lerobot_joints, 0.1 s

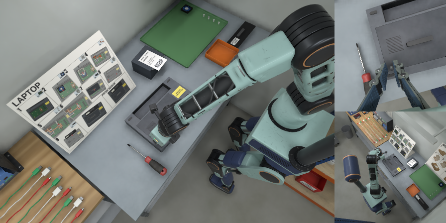R joints -53 29 -2 110 -19 35 70, 381 360 67, 24 -2 -97, -5 -100 0, 18. Torso joints 355. Base. Camera 179 574 884, 27 -36 -89, -79 -61 0
{"j1.pos": -53.5, "j2.pos": 29.1, "j3.pos": -1.6, "j4.pos": 109.6, "j5.pos": -19.3, "j6.pos": 35.0, "j7.pos": 70.4, "grip.pos": 13, "t1.pos": 355.2, "forward.pos": 0.0, "left.pos": 0.0, "turn_left.pos": 0.0}

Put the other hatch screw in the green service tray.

{"j1.pos": -53.8, "j2.pos": 29.7, "j3.pos": -1.8, "j4.pos": 109.8, "j5.pos": -19.5, "j6.pos": 34.2, "j7.pos": 70.8, "grip.pos": 13, "t1.pos": 355.2, "forward.pos": 0.0, "left.pos": 0.2, "turn_left.pos": 0.0}
